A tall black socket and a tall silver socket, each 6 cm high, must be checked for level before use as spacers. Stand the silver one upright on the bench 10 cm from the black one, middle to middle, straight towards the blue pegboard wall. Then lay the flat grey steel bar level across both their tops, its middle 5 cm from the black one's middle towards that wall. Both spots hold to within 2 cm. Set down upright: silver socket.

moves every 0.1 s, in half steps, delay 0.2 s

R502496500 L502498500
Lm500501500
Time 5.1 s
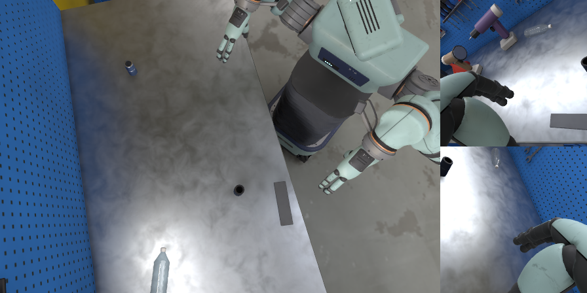C575 R512672371500600500435500424081t513490603i518589604m503590605e506665450 L570666281500600500565500576081t513510603i518411604m503410605e649658283

Li498500500m500516499
L504496503i496500500m500537488
Li496500500m501548468
Li497500500m502537463
Lm501517472
hold
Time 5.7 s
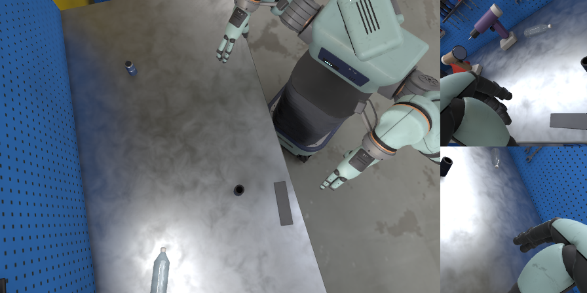C575 R512672371500600500435500424081t513490603i518589604m503590605e506665450 L570665281500600500565500576063t513510603i514411604m504459579e649658283

Lm500502494
Lm500500496
R493500503498502500500t500506501i500494501m500494500
R479506506498506500500t500511501i500489501m500488500
R453516512496512499500t500507502i500495501m500496500
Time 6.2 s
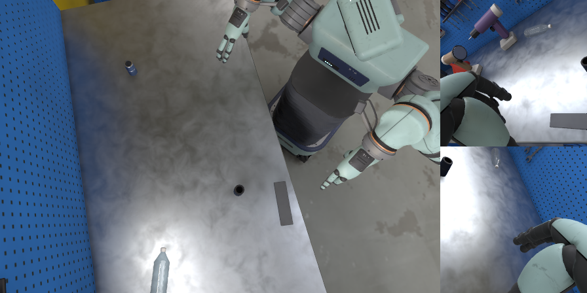C575 R511672371501600500435500424081t513491604i518588605m503589605e506665451 L570666281500600500565500576061t513511603i513411604m505463563e649658283

R430524515493518497500t500518502i500489502m500494500
R413530518491522494500t500503500i500498500
R405532519491522496500t500507500i500495500
R403534518490524498500t501516499i500489500m500493500
R403534520491526496500t500495499i500503499m500499500
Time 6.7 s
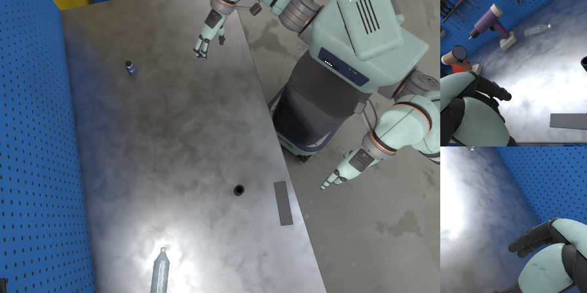C575 R491680375504600493423498436060t513505606i518576606m503579605e506673458 L570666281500600500565500576061t513511603i513411604m505463563e649658283

R403534520489526496500t500506500i500496500m500495500
R401534520488526498500t500488499i500507499m500503500
R401534518491524496500m500502500
R401534518491524496500t500492499
R403534518490526498500
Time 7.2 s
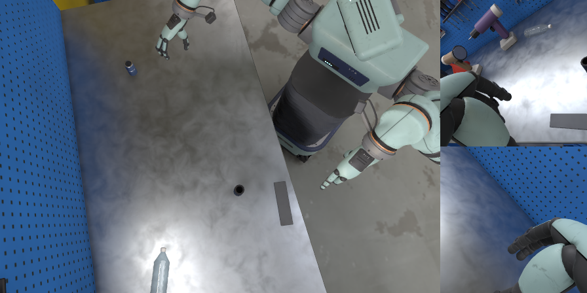C575 R464690380506598482410498456059t513504605i518576606m503577605e507677462 L570665281500600500565500576061t513511603i513411604m505463563e649658283

R403534518488526498500
R401534518488526498500
R403534518491526496500
R405532517491524496500
R412532514490522498500
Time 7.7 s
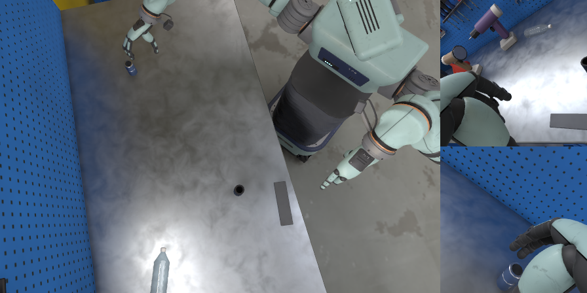C575 R436701385505596471402499479064t513501605i518578606m503578605e504677458 L570665281500600500565500576061t513511603i513411604m505463563e649658283

R435532510492518500500
R468530506496510501500
R491520502
R500506500
hold
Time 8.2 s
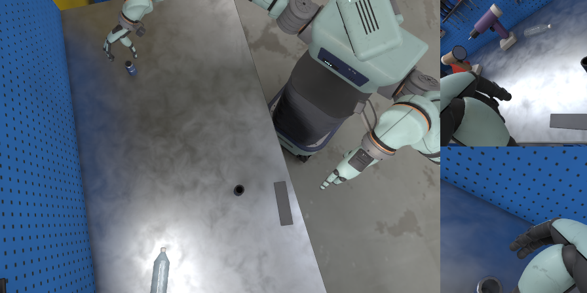C575 R421710388503594466400500492064t513501605i518578606m503578605e501678452 L570665281500600500565500576061t513511603i513411604m505463563e649658283

hold
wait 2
R504494501
R506492499
R506490499
hold
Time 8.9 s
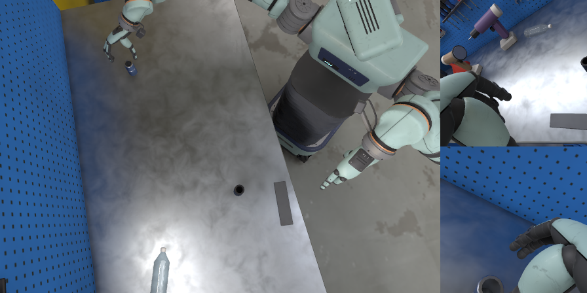C575 R421710387503594466400500492064t513501605i518578606m503578605e501678452 L570665281500600500565500576061t513511603i513411604m505463563e649658283

hold
R507508497m500499500
R511520496t500504500i500496500m500495500
R511530496
R509536496t500504500i500496500m500495500
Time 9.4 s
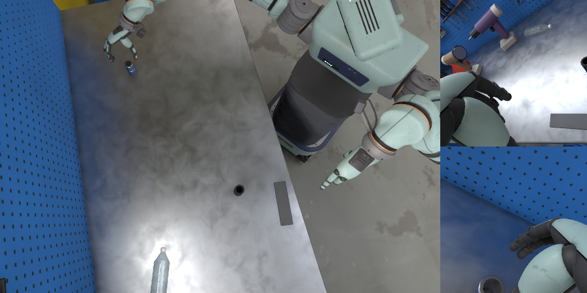C575 R421711387503594466400500492064t513501605i518578606m503577605e501678453 L570665281500600500565500576061t513511603i513411604m505463563e649658283

R507534497t500504500i500496500m500495500
R504526501t500504500i500496500m500495500
R504512503t500504500i500496500m500495500
Rt500504500i500496500m500495500
Rt500504500i500495500m500495500
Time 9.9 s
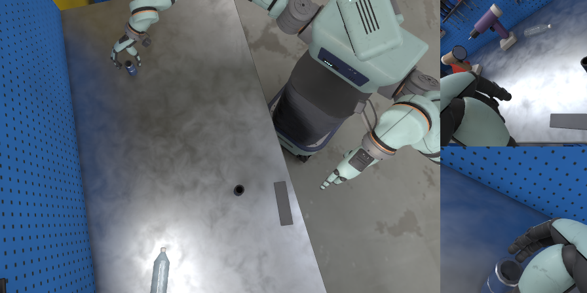C575 R423721386503594466400500492051t513507605i518571606m504569605e501680454 L570666281500600500565500576061t513511603i513411604m505463563e649658283

Rt500504500i500495500m500495500
Rt500504500i500495500m500495500
Rt500504500i500495500m500495500
Rt500504500i500494500m500495500
Rt500504500i500494500m500495500
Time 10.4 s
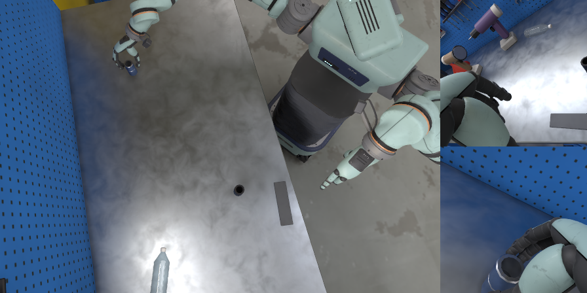C575 R423721386503594466400500492038t513512605i518564606m504562605e501680454 L570665281500600500565500576061t513511603i513411604m505463563e649658283

Rt500505500i500494500m500495500
Rt500505500i500494500m500494500
Rt500505500i500494500m500494500
Rt500503499i500498499m500499499
Rt500509498i500496498m500498498
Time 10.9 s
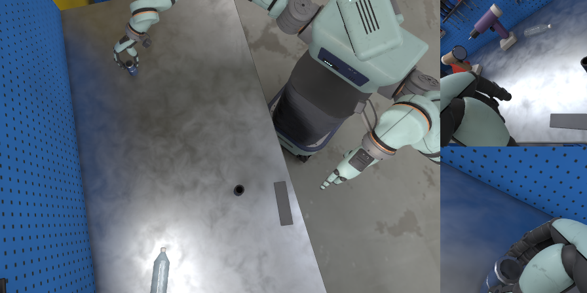C575 R423721386503594466400500492026t513517605i518556606m504555606e501680454 L570665281500600500565500576061t513511603i513411604m505463563e649658283

Rt501514497i500493498m500497498
Rt501515496i500492497m500496498
Ri499491498m500495499
L504498501t500497501i500502501
R502490500t500512498i499493499 L501508496504504503500t500492501i499508501
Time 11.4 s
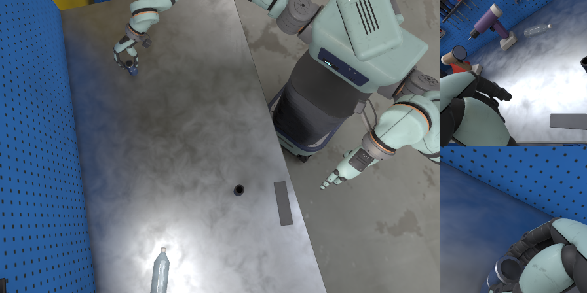C575 R423721386503594466400500492024t513519604i518555605m503555605e501680454 L570666281500600500565500576061t513511603i513411604m505463563e649658283

R502482498t500509498i500494498 L497522493509508506500t500490498i499511497
R505470497 L492540488515516509500t500488493i500512492
R510460492 L487554481519520510500t500489488i500509489
R525464464500498500500t500511498 L486564479522524512500t500497495i500501494
R543476433500496500500t501513497i499493498e491486470 L485566481524526515500t500497496i500500498
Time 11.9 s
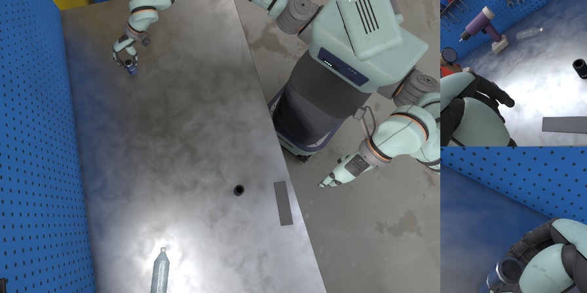C575 R423717386503594466400500492024t513518604i518555605m503555606e501679453 L568673280496600508571497570041t513498601i513426601m505463563e650667278

R555486413500494500500t501514497i499492498 L484568479524526515500t500497499i501503499m500500499
R558490407500494500500t501515497m501494498 L484568479524526513500t500498496i500502497
R560496407500494500500 L483568481526526513500t500499500i500502500
R560496405500494500500t501514497 L483568481526524513500t500495500i500505500m501500498
R560496405500494500500 L483568481524524515500t500500501i500501500m501500500
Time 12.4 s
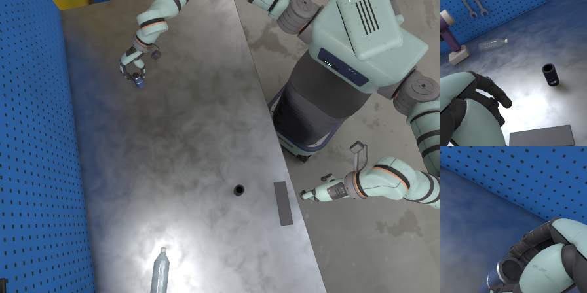C575 R435713365504594466401500488024t513519604i517555605m503555606e499676444 L562692275490594532587493549034t513492594i513429595m505463562e653686272

R560494405498492500500 L481568480524526515500t500497499i500504498m500500499
R560494407498492500500 L481568480524526513500t500495499i501505498m500500497
R558494407500494500500e494488422 L481570482524526513500t500493499i501506498m500500497
R558494407500494500500e499486418 L483568483522524512500t500504499i500495500m500500502
R560494407500494500500e502490413 L485566485520522512500i499493500
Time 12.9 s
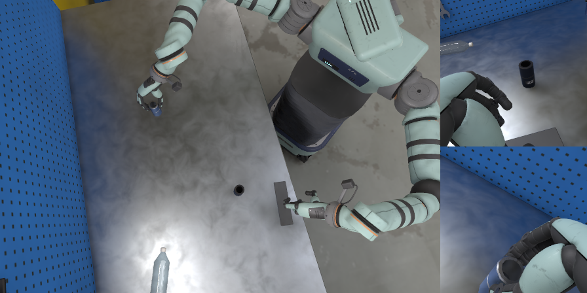C575 R450713339506594467402500481024t513519604i518555605m504555606e496673428 L556711270490582556597495525027t513488594i513435594m505463560e648704271

R560494407498494500500 L491554492513514508500
R558496407498492500500 L496540497506506503500m500500501
R558494407 L500518500
R560494407500494500500
R560494407500492502500
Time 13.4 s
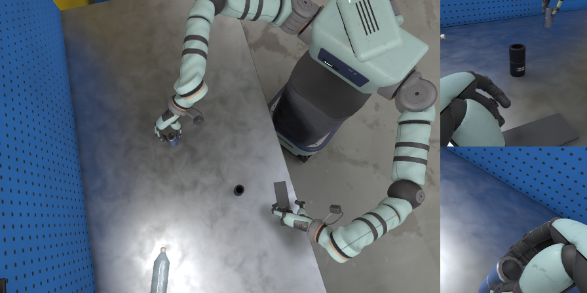C575 R466713312509594467403500476024t513519604i518555605m504555606e498671405 L553726267493573568599500511034t513493593i513429594m505463562e642714272

R558496409498494502500
R558496409498494500500
R558496409498494500500
R555496413498494502500
R549498422500494502500
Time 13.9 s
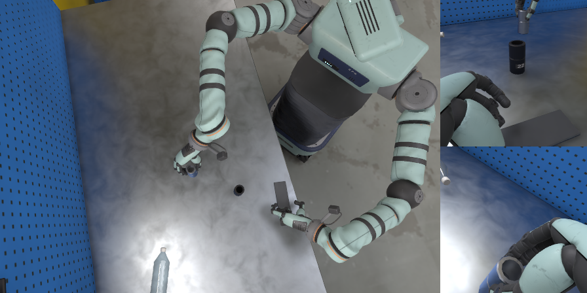C575 R482713286511594468405501470024t513519604i518555605m504555606e508673381 L553726267493573568599500511035t513493593i513429594m505463562e642714272

R534508449
R519516477498498500500
R505510495
hold
hold
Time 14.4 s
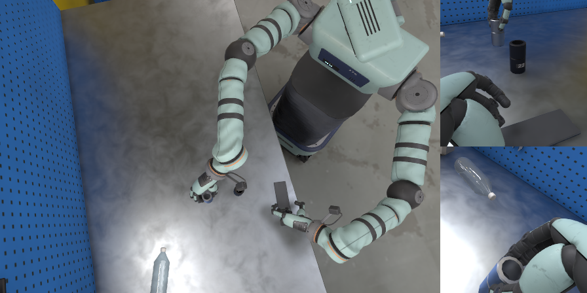C575 R491716270512594468406501467024t513519604i518555605m504555606e518677368 L553726266493573568599500511035t513493593i513429594m505463562e642714272

R501496506
hold
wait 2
R501496506 L501494504
R499496508 L501492506
R499496508
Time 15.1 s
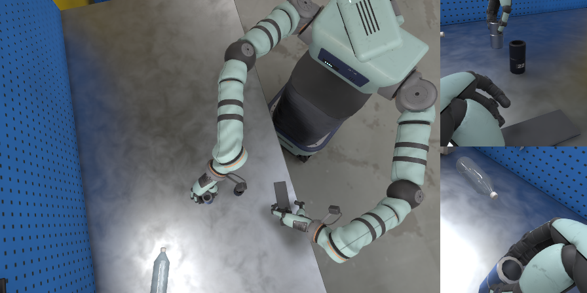C575 R491716270512594468406500466024t513519604i518555605m504555606e517678368 L553726267493573568599500511035t513493593i513429594m505463562e642714272

hold
hold
R501506506 L502506502
R499514508 L502516502
R499516506 L500520502
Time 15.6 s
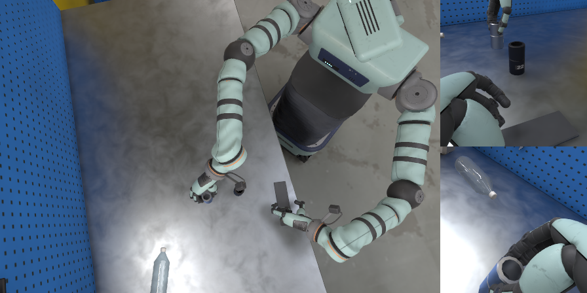C575 R491717271512594468406500466024t513519604i518555605m504555606e517678369 L553726267493573568599500511035t513493593i513429594m505463562e642714272

R501514504m500493497 L500518502
L502516502
L502514502
hold
hold
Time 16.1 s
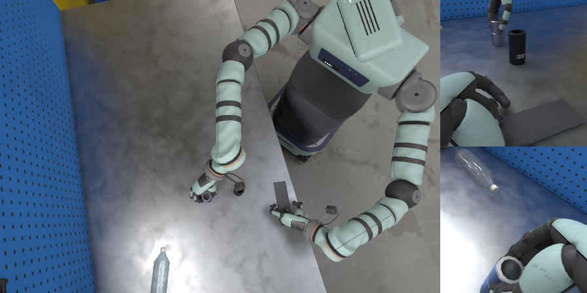C575 R490721271512594468406500466023t513519604i517555605m504555605e516679369 L553732267493573568599500511035t513493593i513429594m505463562e642717273

L501498504
R501498504
Rt500511498i500494499m500495498 Lt500498499i500502498
R501498504t500504500i500498500m500498500 Lt500494498i500505498
Rt500499500i500501500m500501500
R503498505t500499500i500502500m500502500 Li500504499
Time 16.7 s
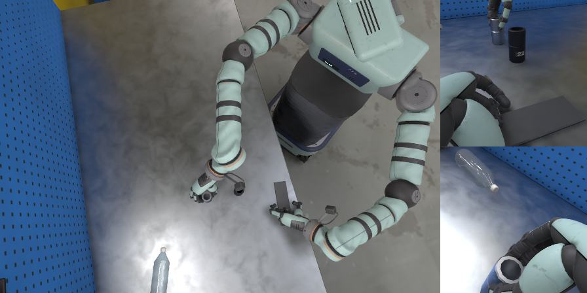C575 R490721271512594468406500466024t513518605i518555605m503554605e516679369 L553732267493573568599500511032t513491592i513431592m505463562e642717273

Rt500499500i500502500m500503500 Lt501495499i501505500
R503498505t500498500i500503500m500503500 Lt501495499i501505500
Rt500495500i500507500m500507500 Li500505500
Rt500490500i500512500m500512500 L502496502t500498500i500499500
Rt499490500i500513500m500513500 Lt499499500i500504499
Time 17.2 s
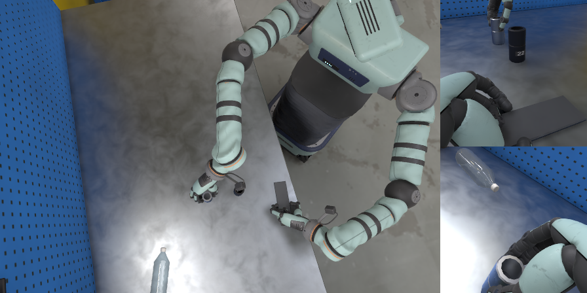C575 R491721271512594468406500467032t514515605i518559605m503559605e516679369 L553732267493573568599500511022t514484590i514437592m505463562e642717273

Rt499494500 Lt500493498i502510496m500500498
Lt501487496i503516493m500500497
Lt501484495i503517493
R503496505 Lt501482495i503518493m500500497
Lt501486496i502514495
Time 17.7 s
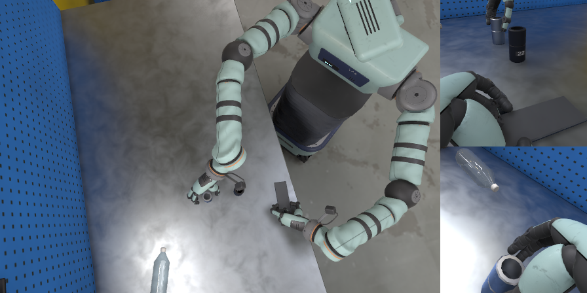C575 R491721271512594468406500466053t513506605i518572606m503572605e516679369 L553733267493573568599500511022t514485591i514438591m505463560e642717273

Lt500491497i501510497m500500497
R501494504 Lt500492497i501509497
R501480504 L502492502t500492498m500500497
R499464506 L502486502i501508498
R495444513 L499474504
R487430528 L499462504500498502500m500500498
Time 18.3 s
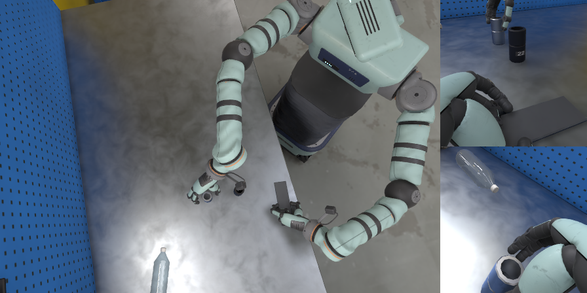C575 R491718271512594468406500466053t513506605i518572605m503572605e516678369 L553732267493573568599500511022t514485591i514438592m505463556e642717273

R470430551 L495450505500490502500
R456442571 L491446506500480500500t501491497i502510496m500499498
R448448582 L484450507500470500500t501489497i502511496
R448450582 L480456507500464500500t501488496i502512495
R448450580 L479462506500464500500t501486496i502514494
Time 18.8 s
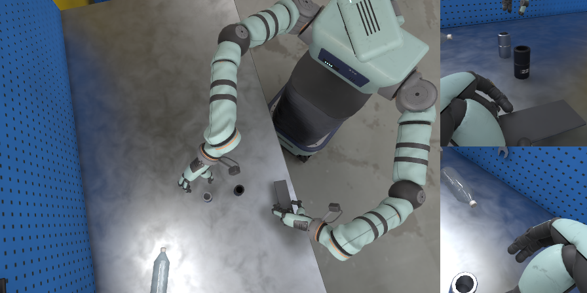C575 R483702283512594468406500467053t513506605i518572605m503572605e509668383 L551721267485573567598500521022t514485591i514438592m505462553e645712272

R448450580 L479464506500464502500t501485495i502515493
R451452576 L476468508500462502500t501484495i503516493
R457456569 L474472509500462500500
R468466553 L470478509500462500500
R479478535 L468482508500462500500
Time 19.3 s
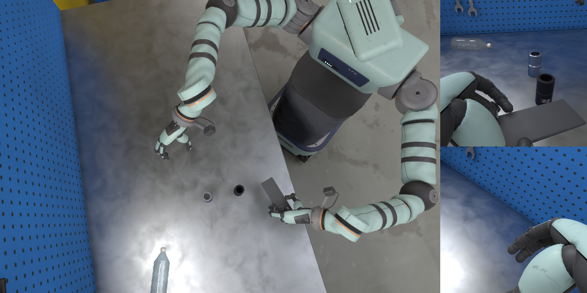C575 R469690304512594467406500466053t513506605i518572605m503572605e503664400 L543713268463573557584500554023t514485591i514438592m505462553e648705271

R491488517 L466486510500462500500
L464490509500462502500
R504496503 L462494509500462500500
L462496509500462500500
L461496511500462500500
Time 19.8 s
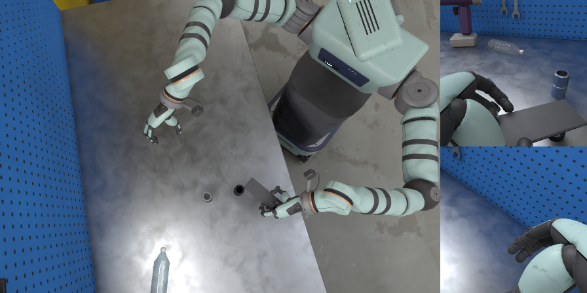C575 R465686310512594468406500466053t513506605i518572605m503572605e503663403 L533710269445573541560500580023t513485591i514438592m505462553e642699271

L461496513500462500500
L461496511498462500500
L461496511498462500500
L461496511500462500500
L462496509500462500500
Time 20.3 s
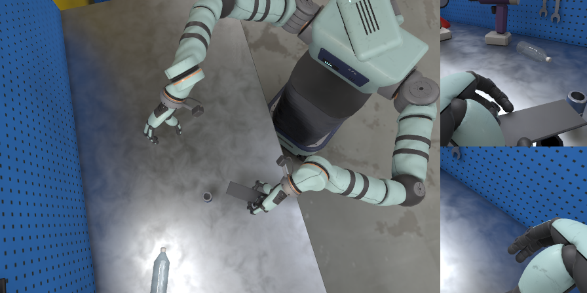C575 R465686310512594468406500466053t513506605i518572605m503572605e503663403 L521709271434573519528500596023t513485591i514438592m505462553e627696276

L459498511500462498500
L459498511500462498500
L461496511500462500500
L466498510500466500500
L476506508498476498500
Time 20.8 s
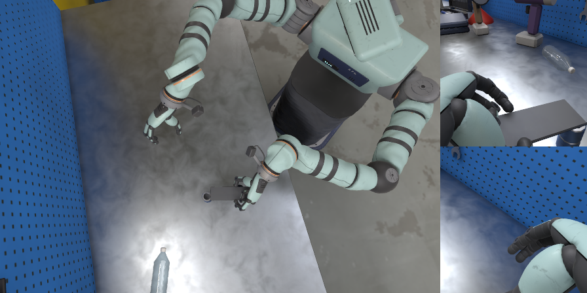C575 R465686310512594468406500466053t513506605i518572605m503572605e503663403 L509709273432573495493500600023t513485591i514438592m505462553e608693287

L489510506498486498500
R504496501 L498506502500492500500
hold
hold
hold
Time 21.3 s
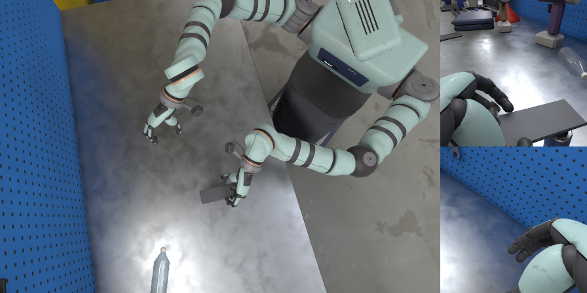C575 R464686310512594468406500466053t513506605i518572605m503572605e503663403 L504711274434573484476500597023t513485591i514438592m505462553e600693294

hold
hold
R504496499 L506496501
R507496497 L508498500
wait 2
L504494501
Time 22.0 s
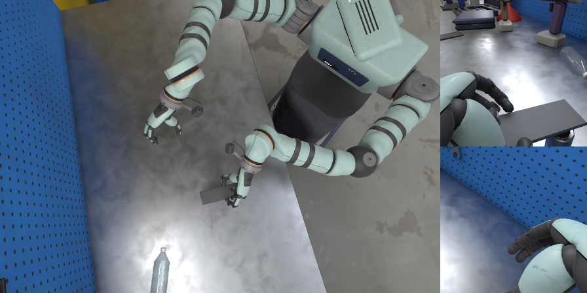C575 R465686310512594468406500466053t513506605i518572605m503572605e503663403 L504711273434573484476500597023t513485591i514438592m505462553e601693293

hold
L504496503500502500500t502486495i502514494
L502498502500506500500t502487496i501513495
L502500502500508500500t502488496i501512495
L501506504500508500500
L501508504500506502500t501489497i502511496
R504496501 L502510502
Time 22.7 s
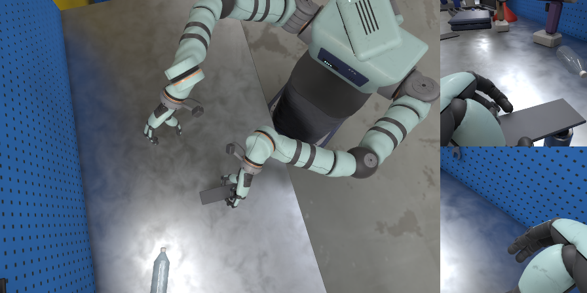C575 R465686310512594468406500466053t513506605i518572605m503572605e503663403 L504712273433573486480500598023t515485591i514438592m505462553e602694293

L504510501500502500500
L504510501t500489497
L504506501
L506502503
hold
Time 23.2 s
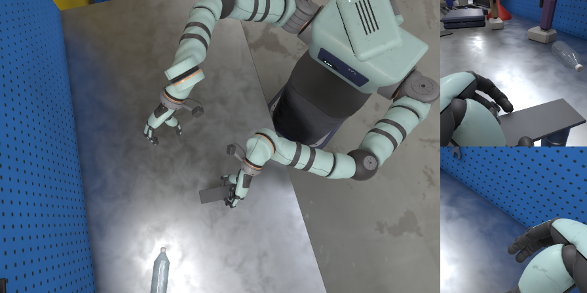C575 R465686310512594468406500466053t513506605i518572605m503572605e503663403 L503716274433573488483500599023t515485591i514438592m505462553e602696292

L504496501
hold
L504496501t500493498i501507498
L504498501t500498500i500502500
L504500501t500501500i500499500
Lt500502500i500498500
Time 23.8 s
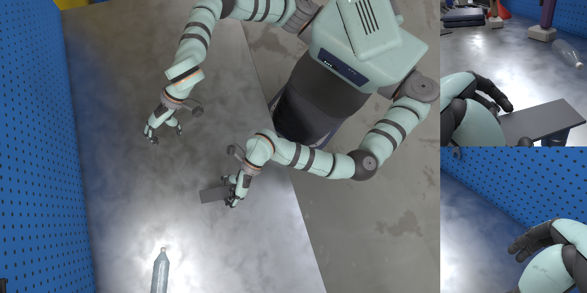C575 R465686310512594468406500466053t513506605i518572605m503572605e503663403 L503717274433573488483500599023t514485591i514438592m505462553e602696292

Lt500503500i500497500
Lt499505500i499494500m500501503
L504494501t499508503i499491502m500501506
L504482501m500502506
L506464501t499504502m500501506
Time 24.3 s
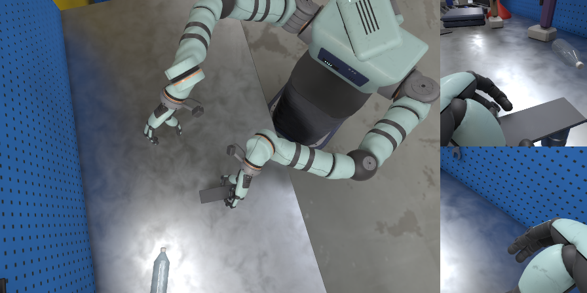C575 R465686310512594468406500466053t513506605i518572605m503572605e503663403 L503717274433573488483500599028t514489591i513434592m505463554e602696292

L513442505m500500504e502470502
L523428506e507462497
L529424506
L530432504m500500501
L524448504
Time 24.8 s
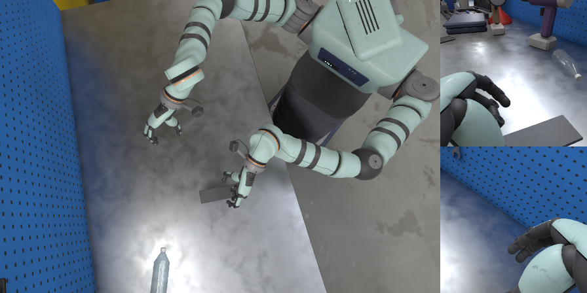C575 R465686310512594468406500466053t513506605i518572605m503572605e503663403 L506704275433573488483501599036t513494594i513428594m505463561e604688291

L516466503
L510482502
hold
hold
hold
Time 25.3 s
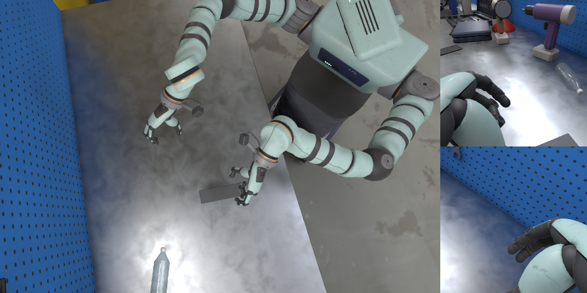C575 R465686310512594468406500466053t513506605i518572605m503572605e503663403 L510694275433573488483500599036t513494594i513428594m505464562e606685290

hold
hold
hold
hold
hold
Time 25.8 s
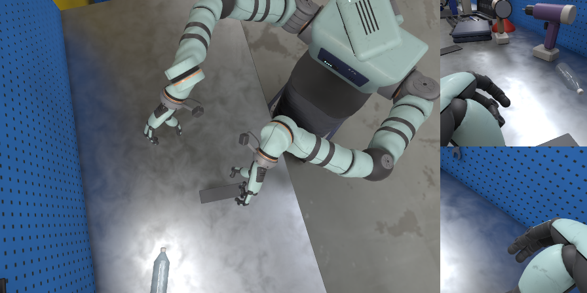C575 R465686310512594468406500466053t513506605i518572605m503572605e503663403 L510695275433573488483500599036t513494594i513428594m505464562e606685290

hold
hold
hold
hold
hold
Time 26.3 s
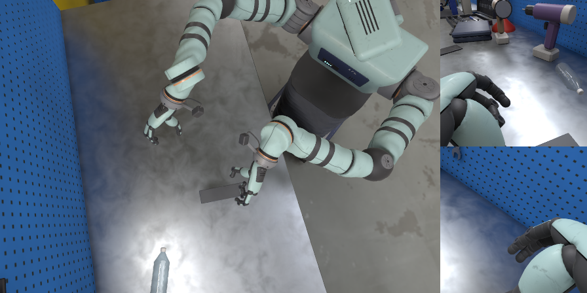C575 R465686310512594468406500466053t513506605i518572605m503572605e503663403 L510695275433573488483500599036t513494594i513428594m505464562e606685290

done
